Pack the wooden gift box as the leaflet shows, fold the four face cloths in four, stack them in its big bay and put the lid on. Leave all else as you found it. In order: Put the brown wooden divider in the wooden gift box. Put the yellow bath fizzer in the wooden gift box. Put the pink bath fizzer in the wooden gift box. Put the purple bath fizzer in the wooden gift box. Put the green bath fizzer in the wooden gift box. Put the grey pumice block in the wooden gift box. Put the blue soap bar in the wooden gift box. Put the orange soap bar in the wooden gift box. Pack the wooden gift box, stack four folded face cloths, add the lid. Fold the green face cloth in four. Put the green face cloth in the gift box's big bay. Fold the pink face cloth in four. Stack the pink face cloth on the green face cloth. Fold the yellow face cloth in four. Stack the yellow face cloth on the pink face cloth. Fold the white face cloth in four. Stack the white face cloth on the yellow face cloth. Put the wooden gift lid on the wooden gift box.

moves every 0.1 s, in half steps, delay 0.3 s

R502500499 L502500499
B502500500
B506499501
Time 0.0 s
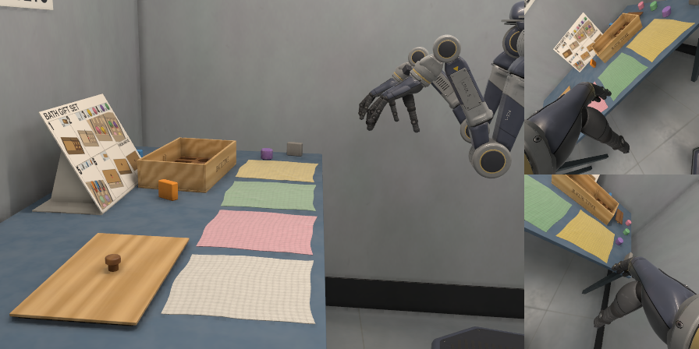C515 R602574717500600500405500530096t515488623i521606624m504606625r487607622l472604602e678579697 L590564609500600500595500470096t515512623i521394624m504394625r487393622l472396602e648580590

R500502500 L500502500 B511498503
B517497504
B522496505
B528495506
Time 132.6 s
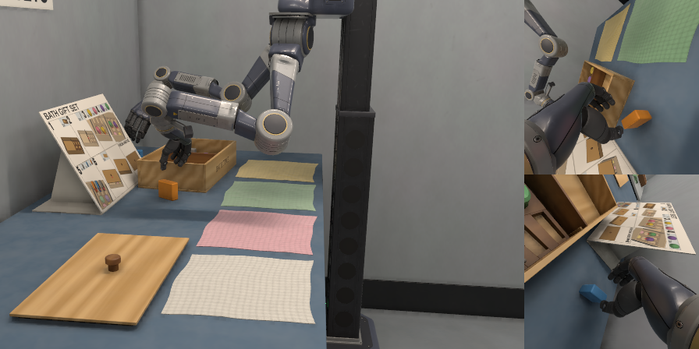C515 R393597725464593505487500401045t515517625i521577626m504577625r488578622l472580609e479560719 L438597623468592524442501419046t515483624i521423625m504423625r488422621l473421609e509565586

hold
hold
hold
hold
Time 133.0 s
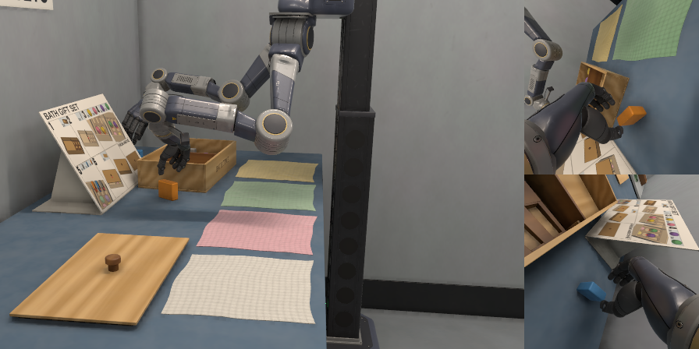C515 R391598725463593505487500401045t515517625i521577626m504577625r488578622l472580609e478559720 L438599622467591525440500420046t515483624i521423625m504423625r488422621l473421609e509565586

hold
L501500502
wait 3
R502508500 L502508500
R502518500 L502518500
R501528502 L502528500
R501534502 L502536500
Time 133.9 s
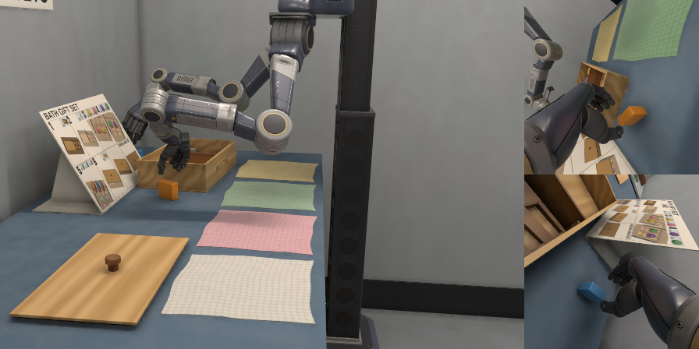C515 R391599725463593505487500401045t515517625i521577626m504577625r488578622l472580609e478559720 L438599622467591525440500420046t515483624i521423625m504423625r488422621l473421609e509565586

R502538500 L502538500
R501538502 L502536499
R502530500 L502530500
R502520500 L502522500
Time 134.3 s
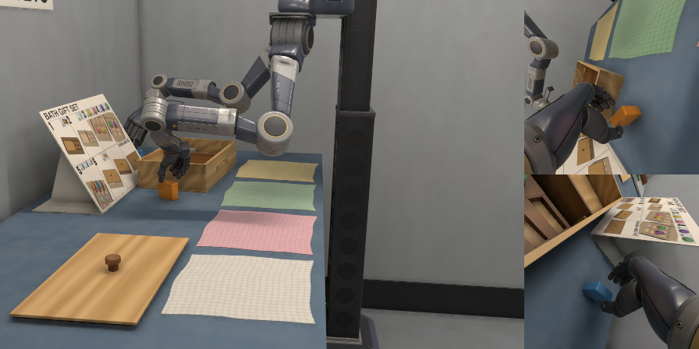C515 R391605725463593505487500401045t515517625i521577626m504577625r488578622l472580609e479560721 L438606622467591525440500420046t515483624i521423625m504423625r488422621l473421609e510567587

R502510500 L502510500500502500500
R502504500
L502500500
hold
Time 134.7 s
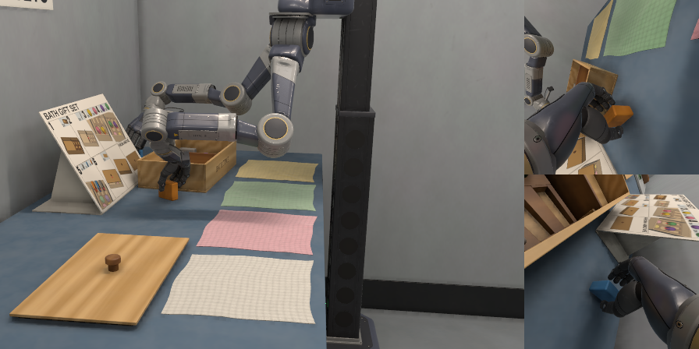C515 R391611725463593505487500401045t515517625i521577626m504577625r488578622l472580609e479561722 L438611622467591525440500420046t515483624i521423625m504423625r488422621l473421609e510568589

hold
Rt500508500i500493500m500495500r500495500l500495500 Lt500494500i500504500m500504500r500505500l500504500
hold
Ri500493500m500495500r500495500l500495500 Li500504500m500504500r500505500l500504500
Rt500506500i500493500m500495500r500494500l500495500 Lt500496500i500504500m500504500r500505500l500504500
Rt500506500i500493500m500495500r500494500l500495500 Lt500496500i500504500m500504500r500505500l500504500
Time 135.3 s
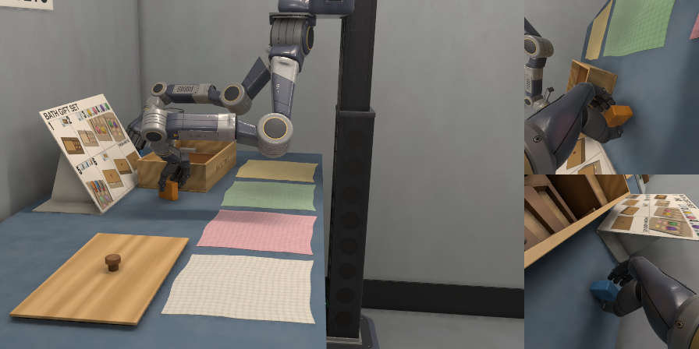C515 R391611725463593505487500401039t515520625i521574626m504575625r488576622l472578609e480562722 L438611622467591525439500421041t515481624i521425625m504425625r488424621l473423609e510568589

Rt500506500i500493500m500495500r500494500l500495500 Li500504500m500504500r500505500l500504500
Rt500506500i500492500m500495500r500494500l500495500 Lt500496500i500504500m500504500r500505500l500504500
Rt500500499i500498499m500495500r500494500l500495500 Lt500496500i500504500m500504500r500505500l500505500
Rm500495500r500494500l500494500 Lt500496500i500504500m500504500r500505500l500505500
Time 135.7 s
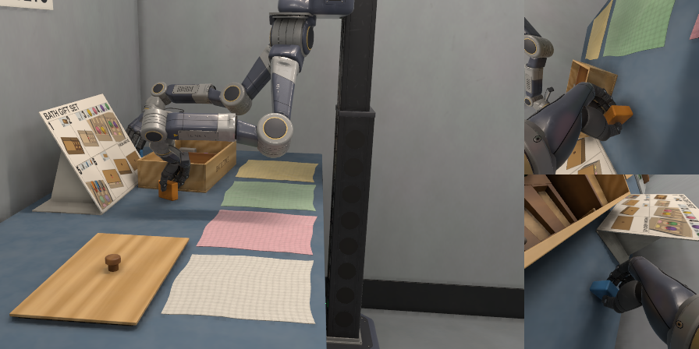C515 R391611725463593505487500401024t515528625i521565626m504569625r488569622l472571609e480562722 L438611622467591525439500421031t515476624i521430625m504430625r488431621l473428609e510568589

Rm500494500r500499499l500494500 Lt500496500i500504500m500504500r500505500l500505500
Rt500503499i500498499m500500499r500499499l500494500 Lt500501500i500504500m500504500r500499500l500505500
Rt501512498i500494499m500500499r500499499 Li500504500m500499500l500506500
Rt501519495i499491498m500498498 Lt500492498i500502500m500501500r500501500l500502500
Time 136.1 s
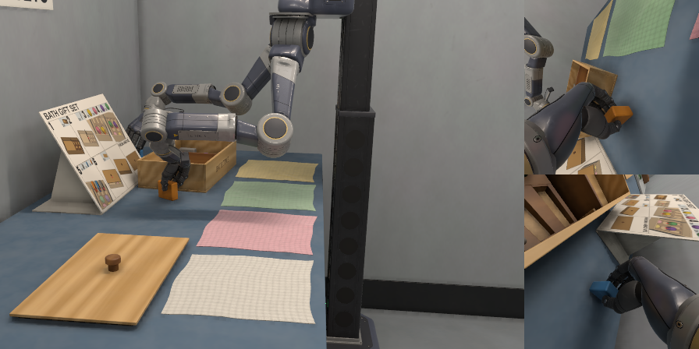C515 R391611725463593505487500401022t515526625i521564626m504563626r488562622l472565609e480562722 L438611622467591526439500421022t515472625i521434625m504435625r488436622l473433609e510568589

Rt502523493i499488497m500495498r500498499 Lt501483495i500504498m500502499r500502499
Ri499488496m500494498 Lt502477493i499508497m500505498r500503499
Rt501520494i500487496r500497499l500499500 Lt502480494r500503499
Li499511497m500506498l500501500
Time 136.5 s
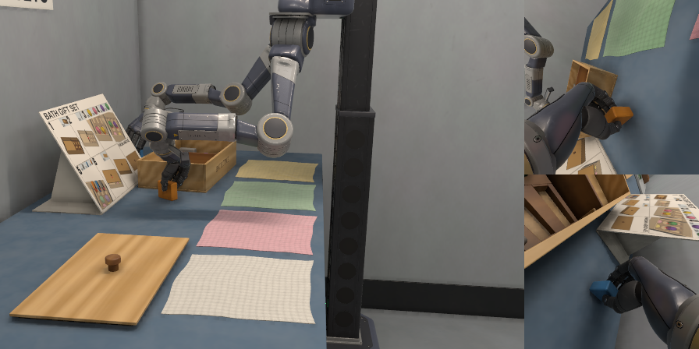C515 R391611725463593505487500401019t515529624i521563626m504564625r488563621l472560609e480562722 L438611622467591525439500421021t515472624i521436626m504435625r488436622l473438609e510568589

Lt501482495
hold
Lt500482494
hold
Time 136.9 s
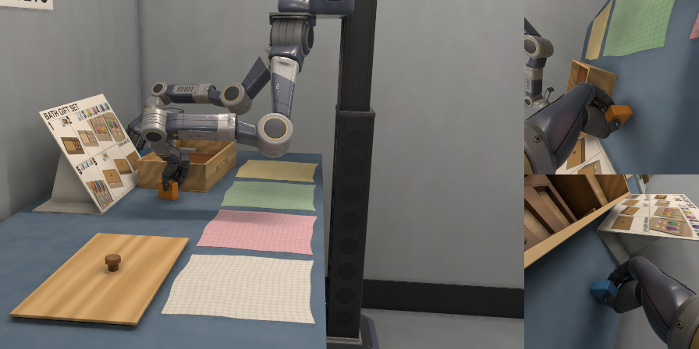C515 R391611725463593505487500401019t515529624i522563626m504563625r487562621l472559609e480562722 L438611622467591525439500421019t516469624i520435625m504436625r487437621l473438609e510568589

L502496500
R502496500 L502484500
R502492500 L501464502
R502488500 L503446505500498502500e498488485
R502486500 L502430507498496501500e495486480
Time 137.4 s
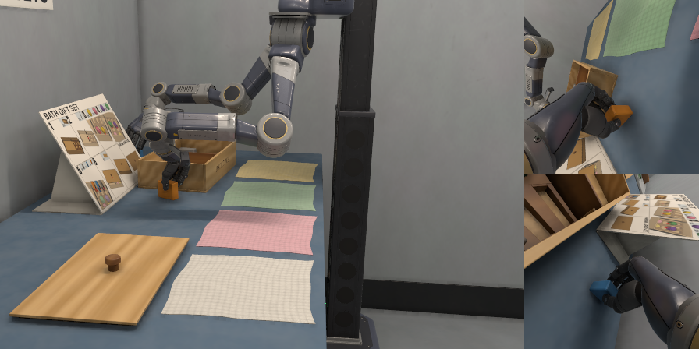C515 R391611725463593505487500401019t515529625i522563626m504563625r487562621l472559609e480562722 L438611622467591525439500421019t516469624i520435625m504436625r487437621l473439609e510568589

R502486500 L504418509496494499500e490484481
R502488500 L501420519496492499500t499483494i500512496e485484486
R501486502 L502432533496492501500
R501486502 L501454552496492501500
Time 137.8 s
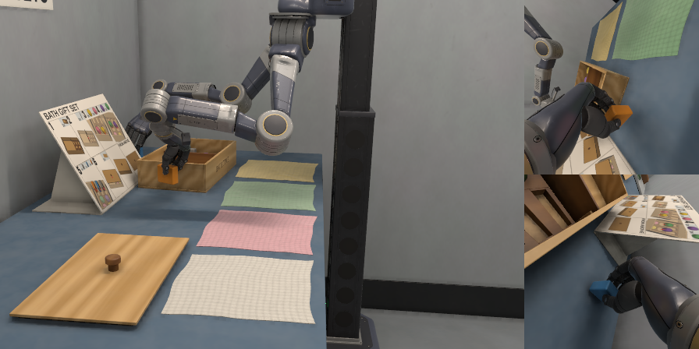C515 R391608725463593505487500401019t515529625i522563626m504563625r487562621l472559609e479562722 L438597623466591523441499419019t516469624i520435625m504436625r487437621l473439609e510566586

R502486500 L500480572494490500500
R504488501 L501496587494490500500
R506488501 L501500593496490501500e472508520
R506488501 L501500593496490501500
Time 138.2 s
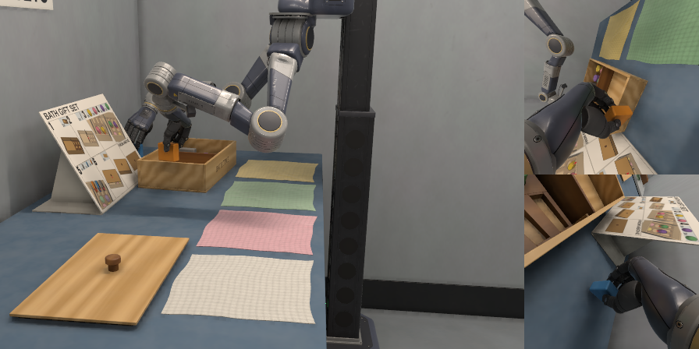C515 R391605725463593505487500401019t515529625i522563626m504563625r487562621l472559609e479561721 L438584632465592517446495416019t516469624i521435625m504436625r487437621l473439609e506563585

R508488502 L500500591494490500500
R508488502 L500500591494490500500
R505488503 L501500591496490501500
R506488501e498494493 L501500593496490501500
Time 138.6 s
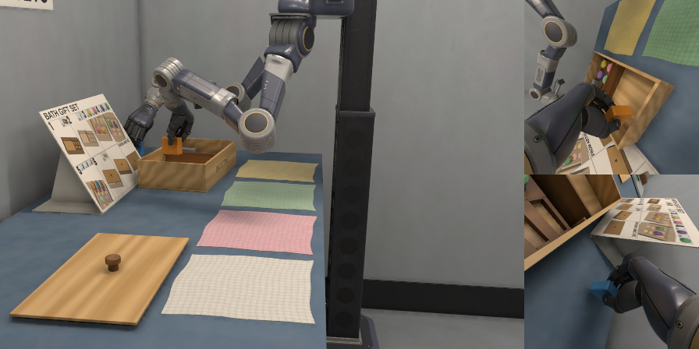C515 R391602725463593505487500401019t515529625i522563626m504563625r487562621l472559609e479561721 L437584652464593510453491412019t516469624i521435625m504436625r487437621l473439609e499565589

R508488502 L499500593494490500500
R508488502t500520493i499487495 L500500591493490502500
R507490504 L500500591495490503500
R506488501 L500500591496490501500e442480551
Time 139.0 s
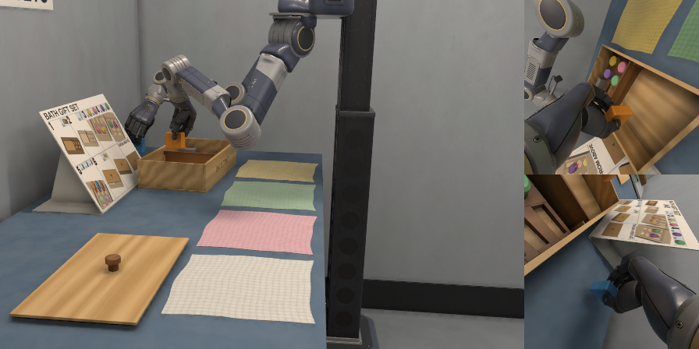C515 R392600725463593505487500401019t515529625i522563626m504563625r487562621l472559609e479561720 L436584672464593503460487409019t516469624i521435625m504436625r487437621l473439609e489565596

R506488501 L500500591494490500500e440476557
R506488501 L499504584494490500500e449478561
R508488502 L499510578496490501500t498482494i500511497m501506497e462482558
R508488502 L498524557498494501500
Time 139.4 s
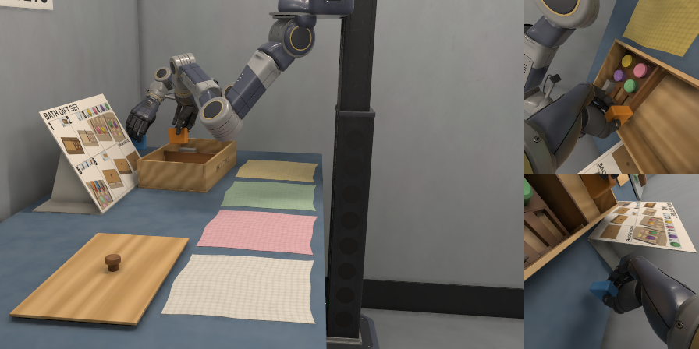C515 R394597726463593505487500401019t515529624i522562625m504563625r487562621l472559609e480561719 L436584692464593495467482407019t516469624i521435625m504436625r487437621l473439609e475561607

R506488501 L495544528500498502500
R506486500 L494556507
R506486500 L496556501
R508488500 L498550500
